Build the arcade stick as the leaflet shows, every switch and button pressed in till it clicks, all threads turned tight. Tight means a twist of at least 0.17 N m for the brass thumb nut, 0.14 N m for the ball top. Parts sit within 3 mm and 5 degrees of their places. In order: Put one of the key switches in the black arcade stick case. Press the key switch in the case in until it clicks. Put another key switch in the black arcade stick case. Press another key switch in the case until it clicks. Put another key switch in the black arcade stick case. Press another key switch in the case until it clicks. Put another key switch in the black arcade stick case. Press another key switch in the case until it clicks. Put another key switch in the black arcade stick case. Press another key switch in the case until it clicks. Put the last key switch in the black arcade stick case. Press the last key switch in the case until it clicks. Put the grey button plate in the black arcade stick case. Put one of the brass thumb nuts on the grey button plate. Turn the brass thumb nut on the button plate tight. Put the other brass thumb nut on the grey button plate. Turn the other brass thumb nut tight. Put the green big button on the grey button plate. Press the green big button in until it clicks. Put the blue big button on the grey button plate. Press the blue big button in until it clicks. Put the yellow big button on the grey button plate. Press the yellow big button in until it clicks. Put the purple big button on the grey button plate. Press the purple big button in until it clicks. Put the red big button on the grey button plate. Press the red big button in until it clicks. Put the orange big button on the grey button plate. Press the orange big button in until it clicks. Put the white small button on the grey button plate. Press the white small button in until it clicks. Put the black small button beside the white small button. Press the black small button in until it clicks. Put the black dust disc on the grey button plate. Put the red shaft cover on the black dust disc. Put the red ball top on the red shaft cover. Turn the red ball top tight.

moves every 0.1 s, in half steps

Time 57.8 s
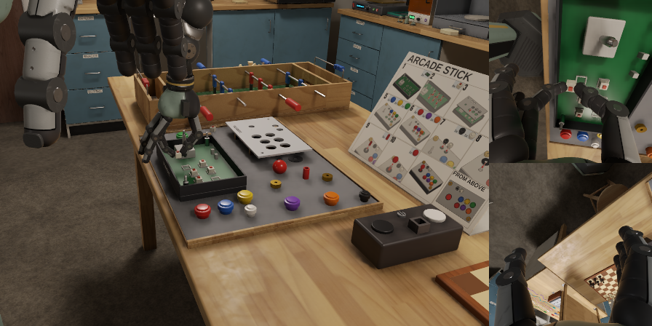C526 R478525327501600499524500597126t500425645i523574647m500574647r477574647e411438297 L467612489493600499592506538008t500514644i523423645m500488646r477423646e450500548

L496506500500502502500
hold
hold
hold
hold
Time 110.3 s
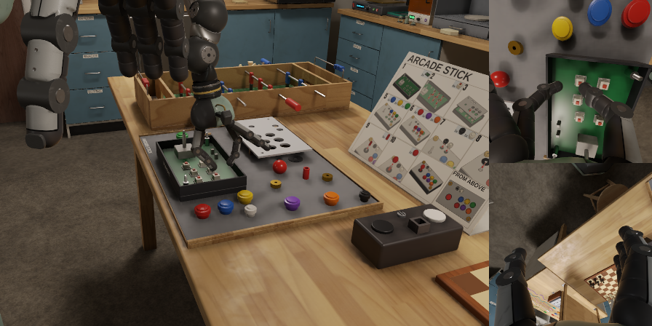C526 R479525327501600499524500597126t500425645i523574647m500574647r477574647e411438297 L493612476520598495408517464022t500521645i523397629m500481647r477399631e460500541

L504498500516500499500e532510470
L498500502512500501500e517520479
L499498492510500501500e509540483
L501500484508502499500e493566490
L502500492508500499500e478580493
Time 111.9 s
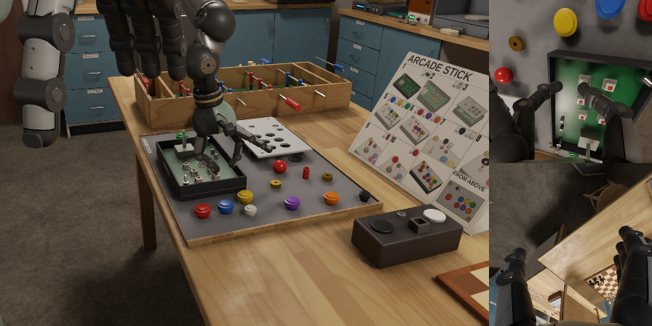C526 R478525326501600499524500597126t500425645i523574647m500574647r477574647e411438297 L493614477519598508409521465020t500519644i523397629m500481647r477399631e459518536

L498512500
L500516500t500503502
L500518500t500505502
L500518502t500506503
L500518502t500507504
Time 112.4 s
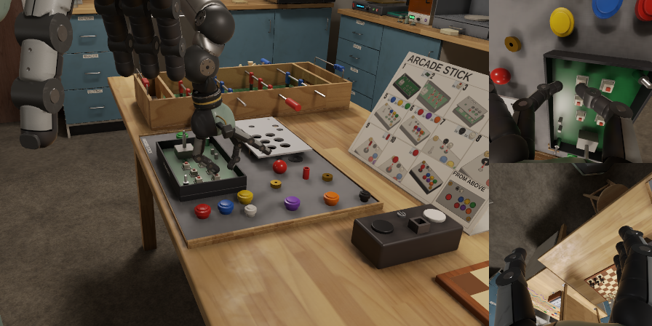C526 R478525326501600500524500597126t500425645i523574647m500574647r477574647e411438297 L493615476519598508409520465016t500516642i523397629m500481647r477399631e459518536

Lt500509505
Lt500511505
Lt500512506
L504514502t500514506m500499500
L502504502t500520505m500495500
L502490502t500525504m500492500
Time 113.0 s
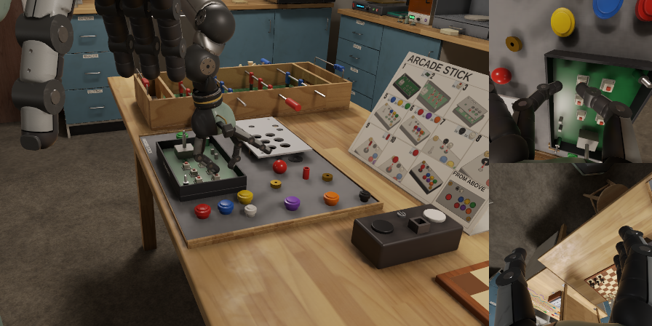C526 R478526326501600500524500597126t500425645i523574647m500574647r477574647e411438297 L493614476519598508409521465020t500518644i523397629m500480647r477399631e459518536

L500476504t500529502m500489500e492502505
L500460504t500520500m500488500e477522509
L503458512500514498500t500507498m500488500e473512516
L508472527500538500500t500502498m500488500e474478530
L520484539500560504500t500503499m500488500
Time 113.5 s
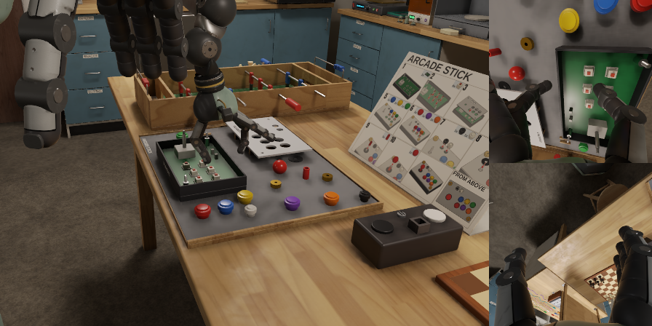C526 R478525326501600499524500597126t500425645i523574647m500574647r477574647e411438297 L495606480520598506405521477061t500543646i523397629m500464647r477399631e454518540

L527494550500576506500t500507499m500488499
L532498558500584506500t500510500m500488500
L532498562500586504500t500512500m500488500
L530498560502586504500t500511500m500489500
L530498558504586504500
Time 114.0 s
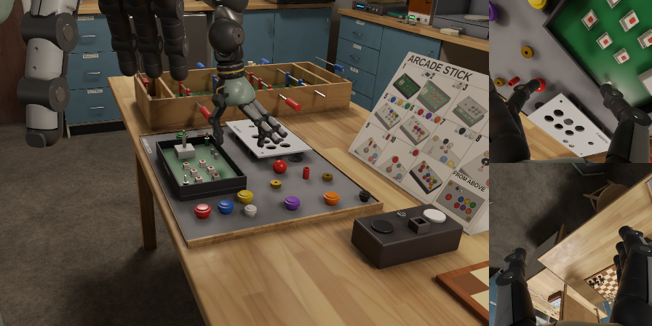C526 R479525327501600499524500597126t500425645i523574647m500574647r477574647e411438297 L503606495513599494415514550091t500555645i523397629m500446647r477399631e446507548

L532498558504586504500
L532498558504586502500
L530498558504586502500
L530498558506586500500
L530498558506586500500
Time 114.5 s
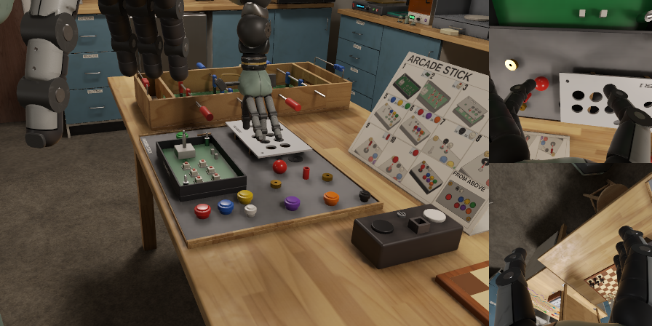C526 R479525327501600499524500597126t500425645i523574647m500574647r477574647e411438297 L511606511502600492476509597098t500558645i523397629m500443647r477399631e449507547

L530498558508588501500e531500480
L530498558508588499500
L532496558506586496500
L530498558506586496500
L531498556506584496500
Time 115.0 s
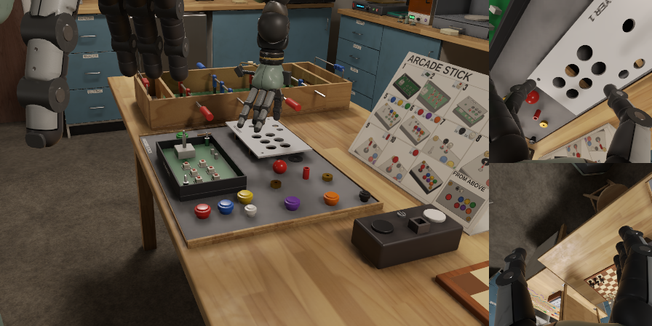C526 R479525327501600499524500597126t500425645i523574647m500574647r477574647e411438297 L520605528497600497555504584098t500559645i523397629m500443647r477399631e455507543

L527498552504582496500
L525496548504580494500
L518504537504562494500
L511516523502534496500
L505516510500514498500
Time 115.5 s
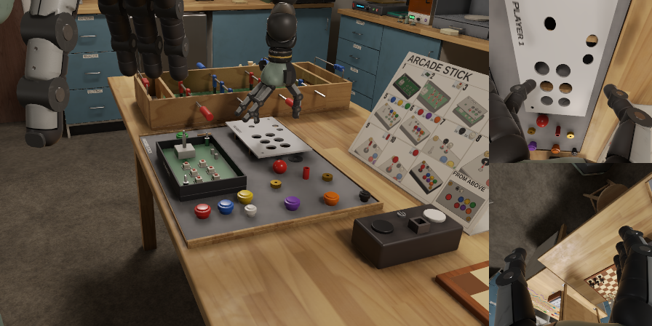C526 R479525327501600499524500597126t500425645i523574647m500574647r477574647e411438297 L525607539499600501592501539098t500559645i523397629m500443647r477399631e459507540

L500506504
L498500500
hold
hold
hold
L496512498
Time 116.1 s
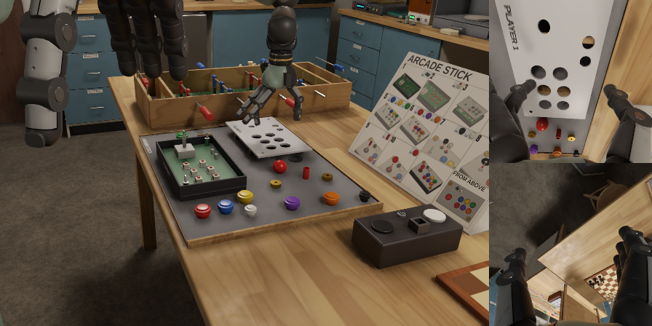C526 R479525327501600499524500597126t500425645i523574647m500574647r477574647e411438297 L526609540500600500593500536098t500559645i523397629m500443647r477399631e459507540

L494528498
L494536498
L498536500
L498528500
L496522498502500500500
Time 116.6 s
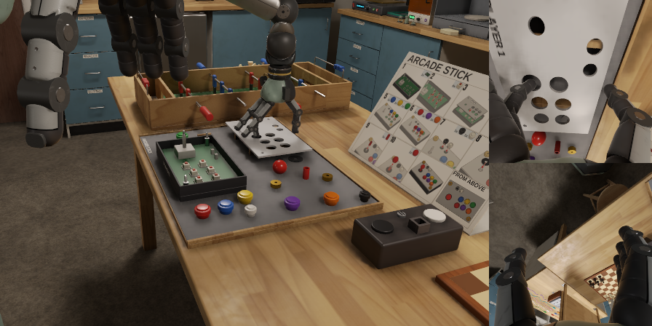C526 R479525327501600499524500597126t500425645i523574647m500574647r477574647e411438297 L525618540499600501593501536098t500559645i523397629m500443647r477399631e461512537

hold
L498502498
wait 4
L498496498
hold
hold
hold
Lt500496500m500503500
L498498498t500494500m500505500
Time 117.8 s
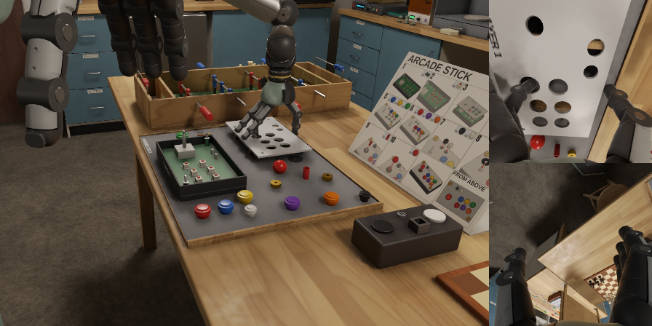C526 R479525327501600499524500597126t500425645i523574647m500574647r477574647e411438297 L526619540499600501593500537095t500557645i523397629m500444647r477399631e462513536

Lt500495500
Lt500499500m500505500
L496498498t500503500m500505500
Lm500505500
Lm500505500
Lt500493500i500501501m500509500r500499499
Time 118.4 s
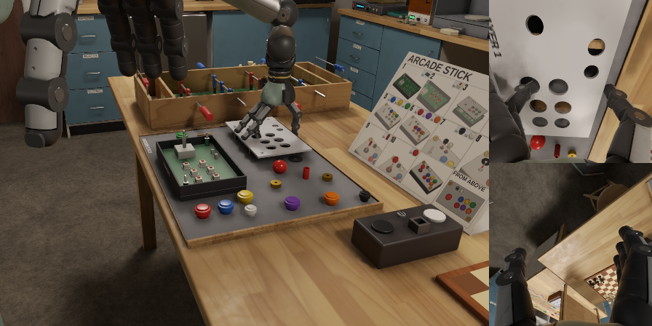C526 R478525327501600499524500597126t500425645i523574647m500574647r477574647e411438297 L525620540499600501593500536089t500558645i523397629m500450647r477399631e462513536

Lt500480500i500505504m500527498r500501501
L498496500t500468498i500506505m500543491r500505504
L498484498t500466497i500506505m500548488r500507506
L498468498t500464495i500506505m500549486r500507506
L496450496i500506505r500506505
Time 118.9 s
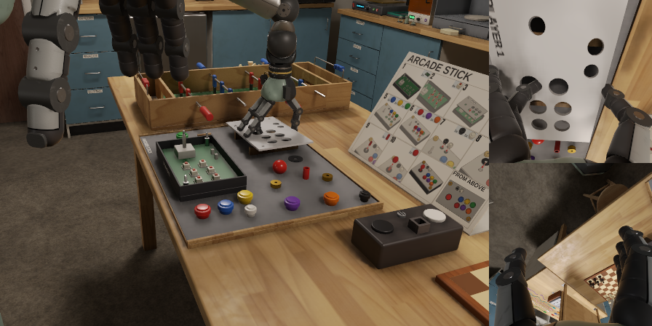C526 R479525327501600499524500597126t500425645i523574647m500574647r477574647e411438297 L526616540499600501593500536083t500554645i523405635m500452647r477405636e461511537

L490436493i500507505m500549486r500506504
L479426483i500507504r500505503
L468426470
L457444455i500507504r500507504
L446462442
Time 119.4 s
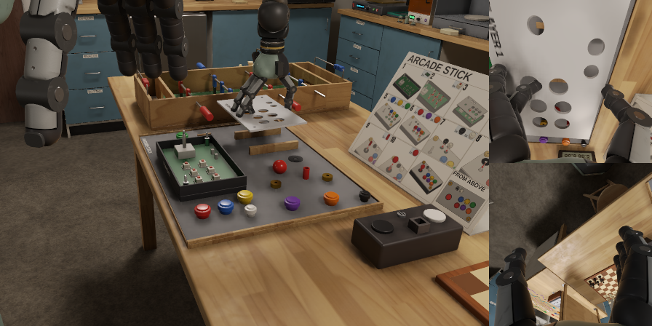C526 R478525327501600499524500597126t500425645i523574647m500574647r477574647e411438297 L519599532500600502593499536083t500554645i523411639m500453647r477409638e453503545

L438480436i500507504r500507504
L438492436
L438496434i500507504r500507504
L438498434
L436498432i500507504r500507504
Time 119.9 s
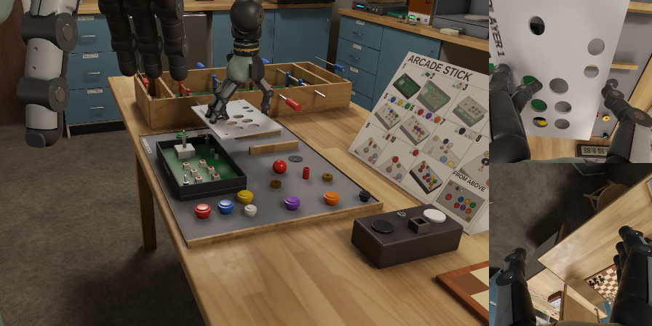C526 R479525327501600499524500597126t500425645i523574647m500574647r477574647e411438297 L503598514500600502593499536083t500554645i523414641m500453647r477411639e446500550

L436498434
L438496434
L438498434e506498498
L444498440e510502495
L455500453t500465496r500507504
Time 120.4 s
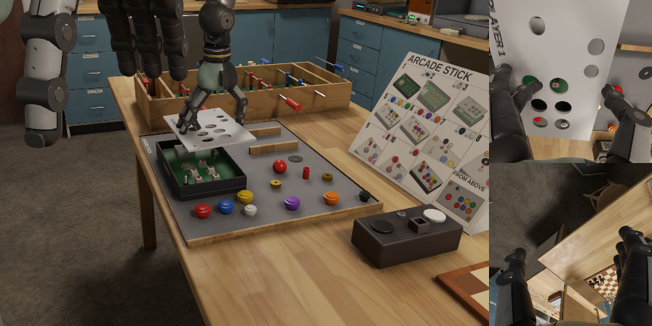C526 R479525327501600499524500597126t500425645i523574647m500574647r477574647e411438297 L489598499501600502593498536083t500554645i523416642m500453647r477412640e446500550

L466510468
L483518485
L492512494
hold
hold
hold
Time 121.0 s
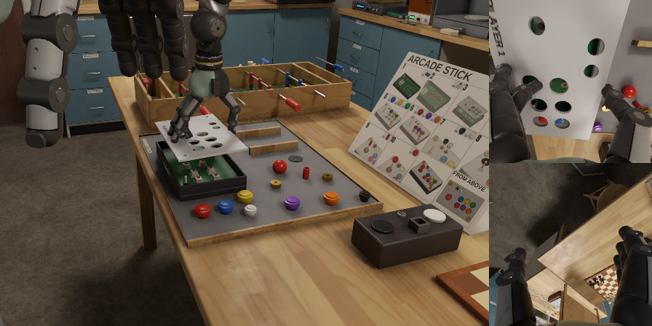C526 R479525327501600499524500597126t500425645i523574647m500574647r477574647e411438297 L485601494500600502593499536083t500554645i523416642m500453647r477413641e448502549

L498506498502500506500
L498516498503500510500
L500522498503500508500
L498524498
L496524500
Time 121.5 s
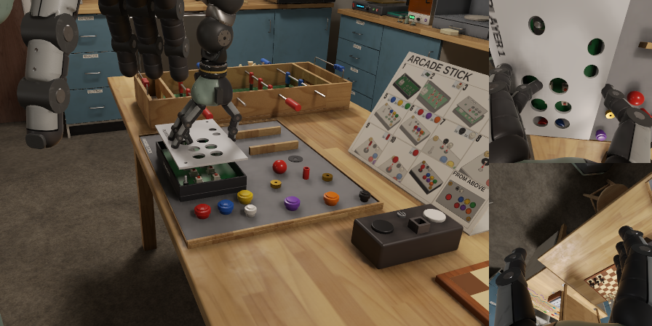C526 R479525327501600499524500597126t500425645i523574647m500574647r477574647e411438297 L485606494495600503593504536083t500554645i523416642m500453647r477413641e451506546

L496522500
L498518500
L498514500
L498510498
L498506498
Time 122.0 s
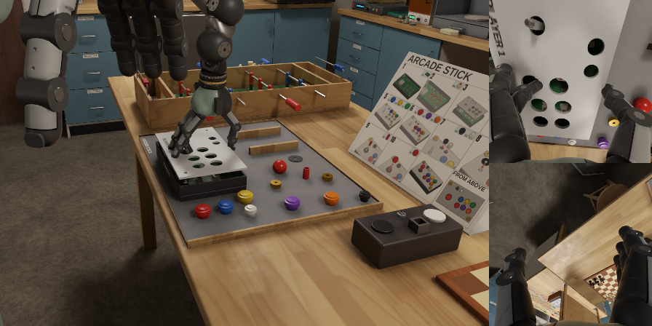C526 R479525327501600499524500597126t500425645i523574647m500574647r477574647e411438297 L485611494495600503593504536083t500554645i523416642m500453647r477413641e451508545

L498502500
L498502500
hold
hold
hold
L498502498
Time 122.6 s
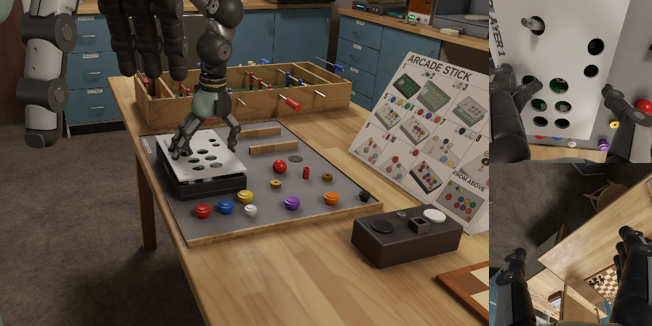C526 R479525327501600499524500597126t500425645i523574647m500574647r477574647e411438297 L485612494495600503593504536083t500554645i523416642m500453647r477413641e451508545

L498506500
L498506500
L498506500
L498504500
L496504500
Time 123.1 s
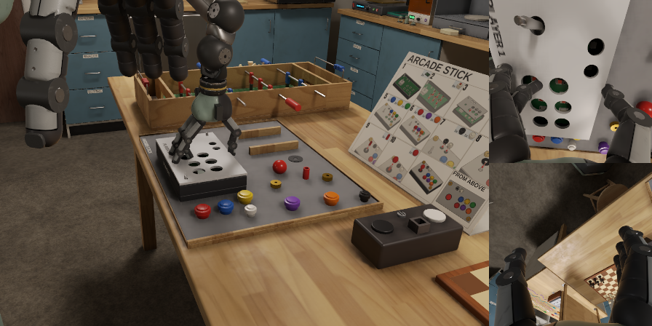C526 R479525327501600499524500597126t500425645i523574647m500574647r477574647e411438297 L485614494495600503593503536083t500554645i523416642m500453647r477413641e452509545

L496502498
L498500498
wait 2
Lt500482500i500502501m500526497r500503502
Lt500499500i500499500m500500501r500499500
Lt500501500i500501500m500499500r500501500
Li500501500r500501500
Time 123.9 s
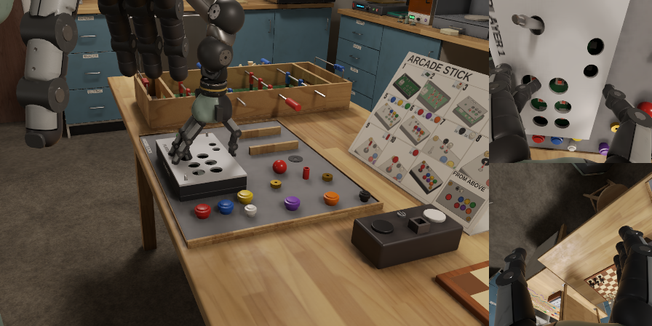C526 R479525327501600499524500597126t500425645i523574647m500574647r477574647e411438297 L485615494495600503593504536088t500556645i523416642m500450647r477413641e452510544

Lt500501500i500501500m500500499r500500499
L498498500r500501500
Lt500504500i500499500m500496500r500500501
L498494500t500506500i500494497m500491500r500493496
L498482500t500505500i500486491m500493500r500489492
L496470500t500501500i500487491r500490492
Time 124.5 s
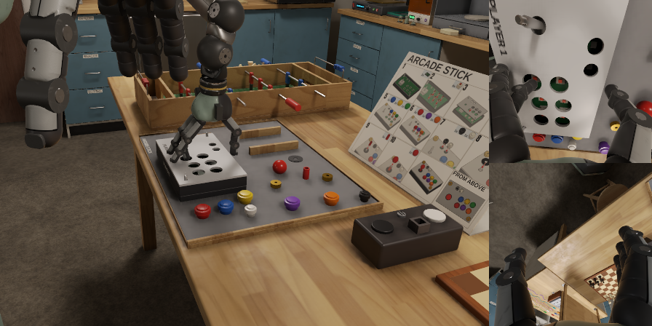C526 R479525327501600499524500597126t500425645i523574647m500574647r477574647e411438297 L485613494495600503593504536100t500561645i523410639m500443647r477408637e452509545

L496468500t500499500i500490492r500491493
L498472500i500493494r500494495
L498484500t500499500r500496497
hold
hold
hold
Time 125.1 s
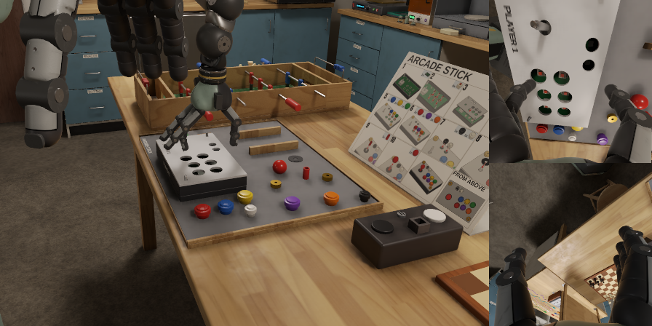C526 R479525327501600499524500597126t500425645i523574647m500574647r477574647e411438297 L485608494495600503593504536099t500560645i523398630m500443647r477398629e451507546

hold
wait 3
L506486496500496500500t500496500m500504500
L519474491500488498500t500493500m500507500
L543478479500468496500t500490500m500510500
L566490466500448496500t500490500m500511500e546508465
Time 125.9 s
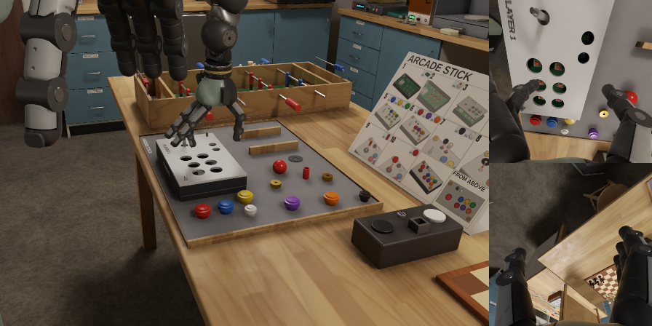C526 R478525327501600499524500597126t500425645i523574647m500574647r477574647e411438297 L490604492496600503588502547088t500554645i523398630m500449646r477398629e453507544

L581498457500438498500t500492500m500512500e561504452
L591498456500434496500t500494500m500512500e564500446
L591498456500434494500t500494500m500512500e564498440
L587498457502434494500t500493500m500512500e558500440
L574502465502440496500t500492500m500512500e552496441
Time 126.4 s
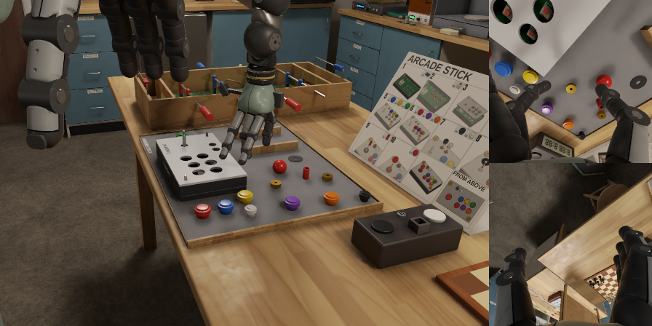C526 R479526326501600499524500597126t500425645i523574647m500574647r477574647e411438297 L514605480499600501545500589061t500545645i523398630m500466647r477398629e469507530

L556512471502452496500t500491500m500506500e541498448
L537524482500472496500t500490500m500505500
L512532493500492498500t500489500m500504500
L502522498t500489500
Lt500494499i500501501m500512497r500501501
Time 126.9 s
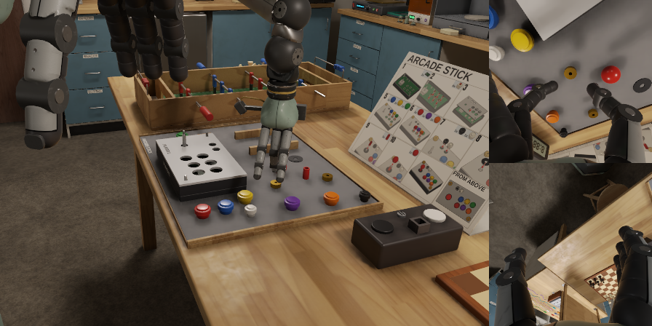C526 R479525326501600499524500597126t500425645i523574647m500574647r477574647e410438297 L523611476500600502523499597039t500532645i523398630m500475647r477398629e475509522

Lt500499500i500499499m500501500r500500499
Lt500498500
L498500500t500497500i500499499r500499499
L498516500
L498532498t500498500
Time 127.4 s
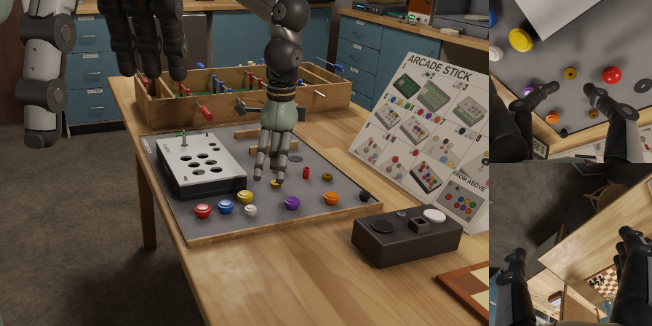C526 R478525326501600499524500597126t500425645i523574647m500574647r477574647e410438297 L523612476500600501524499597033t500527645i523397629m500476646r477397629e475510521

L496540500m500499500
L496540500
L498534500
L498526500
L498512500
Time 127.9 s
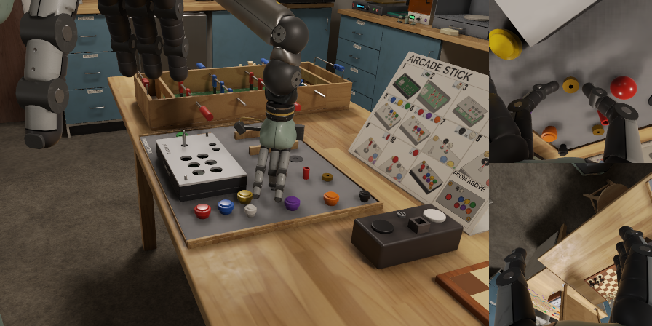C526 R479525326501600499524500597126t500425645i523574647m500574647r477574647e411438297 L522622476500600502524498597033t500526645i523397629m500476647r477397629e476515519

hold
hold
hold
L498500500t500497500m500503500
Lt500496500m500505500
Lt500496500
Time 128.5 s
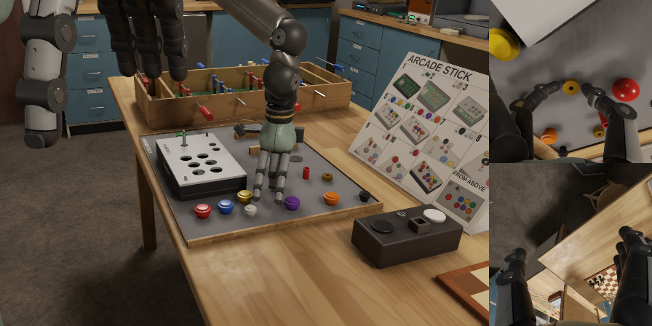C526 R479525326501600499524500597126t500425645i523574647m500574647r477574647e410438297 L522623476500600502524498597027t500524645i523397629m500479647r477397629e476515518

Lt500496500m500505500
Lt500496500m500505500
L498496500t500496500m500505500
L498482500t500499500m500502499
L496462500t500496499i500503503m500508497r500503503
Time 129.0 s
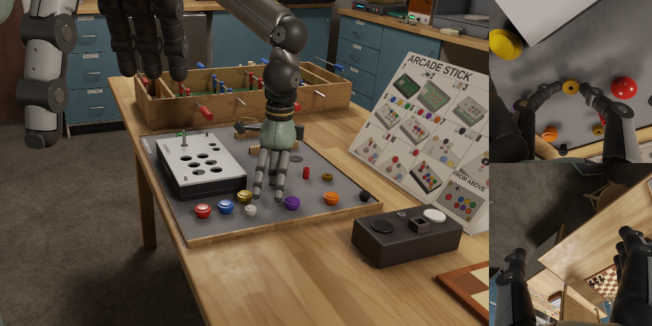C526 R479525326501600499524500597126t500425645i523574647m500574647r477574647e410438297 L522622476500600502524498597022t500521645i523397629m500482647r477397629e475514519

L492440498t500492497i500506505m500514494r500506505
L484422497500498500500t500490496m500516493r500506505
L465424490500486500500t500489496i500506505m500516494r500506505e495466522
L447434487500472500500i500506505m500515495r500506505e495460522
L433454484500448502500i500506505r500506505e495462520
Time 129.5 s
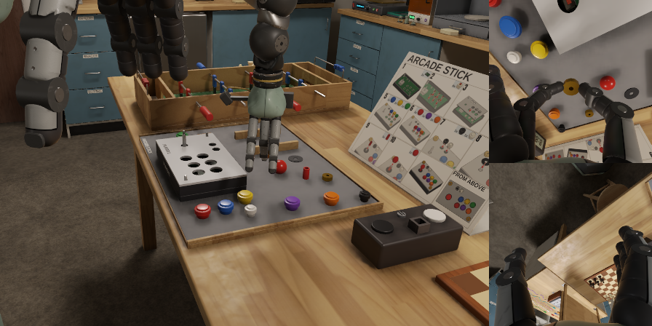C526 R478525327501600499524500597126t500425645i523574647m500574647r477574647e411438297 L514603473501600501509499600019t500520644i523405636m500483646r477405636e473506526

L425476479500428502500i500507505r500507505e495478514
L411490474500420500500e495486510
L401496474500420500500e493494510
L397498474500420502500i500502501r500502501e496504504
L400500472500422502500e504500496
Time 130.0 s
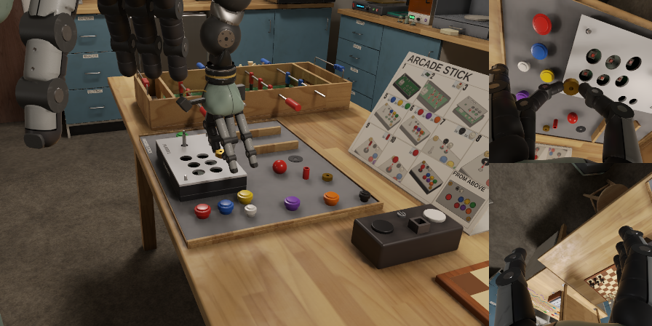C526 R478525327501600499524500597126t500425645i523574647m500574647r477574647e411438297 L490601466501600502439499580019t500520644i523412641m500483646r477412641e471502529

L403500474500424500500i500502501r500502501e506502492
L419500477500434500500i500503502r500503502e507510488
L443510484500456502500
L470520492500480502500
L488514497
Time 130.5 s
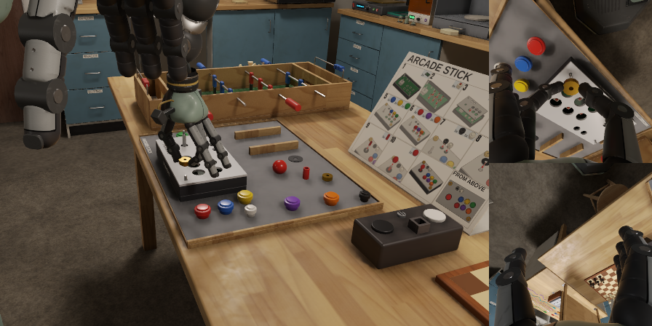C526 R478525326501600500524500597126t500425645i523574647m500574647r477574647e411438297 L474604461500600502413499548019t500520644i523415642m500483646r477415642e472505527

L496504500498498500500
hold
hold
L498510498
L498522498
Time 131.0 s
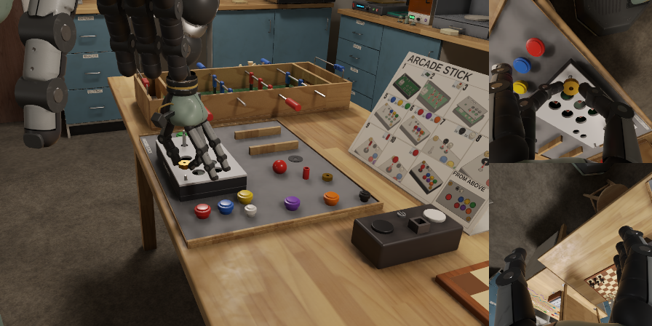C526 R478525326501600499524500597126t500425645i523574647m500574647r477574647e411438297 L474606461500600501412500548019t500520644i523415643m500483646r477415643e472506527

L498522500
L500516502
L500512504
L500510506
L500508504
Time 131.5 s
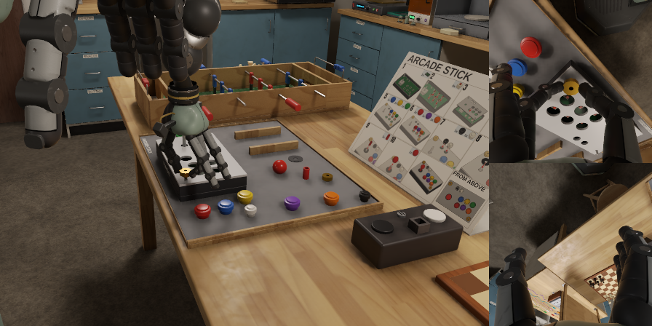C526 R478525326501600499524500597126t500425645i523574647m500574647r477574647e411438297 L475610462500600501412500548019t500520644i523415643m500483646r477415643e471508527

L498506500
L498504500
L498504500
hold
hold
L498498500500548498500t500488496i500499499m500517493r500499499
